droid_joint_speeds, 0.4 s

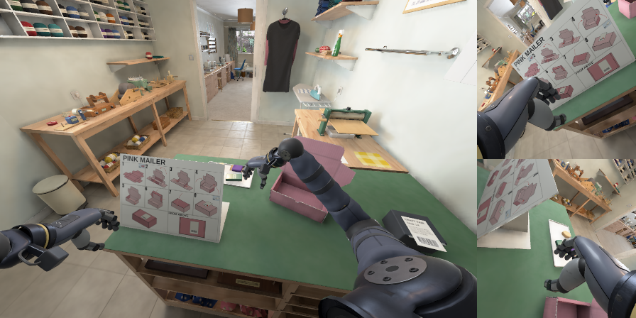R joints 25 46 -7 116 55 -87 5, 519 -297 166, 4 2 -100, 93 37 4, 60, tips 15 9 125, 21 85 126, 4 85 125, -13 85 121, -27 87 109. L joints 44 60 -41 125 61 -65 20, 496 191 181, 11 -8 -99, -82 56 -14, 33, tips 15 -23 125, 21 -71 125, 4 -71 125, -13 -71 121, -27 -74 109. Torso joints 737. Base. Head -26 36. Camera 128 -38 614, 73 -35 -59, -44 -90 0

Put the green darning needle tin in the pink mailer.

[0.37, -0.19, -0.25, -0.63, -0.50, 0.05, 0.26, 0.35, 0.000, 0.000, 0.000, 0.000, 0.002, 0.000, 0.000, 0.000, 0.000, 0.000, 0.000, 0.000, 0.000, 0.003, 0.000, 0.00, 0.01, 0.00, 0.01, 0.00, 0.00, 0.00, 0.65, 0.000, 0.000, 0.000, 0.000, 0.000, 0.000, 0.000, 0.000, 0.000, 0.000, 0.000, 0.000, 0.000, 0.000, 0.000, 0.000, 0.000, 0.000, 0.000, 0.00, 0.00]
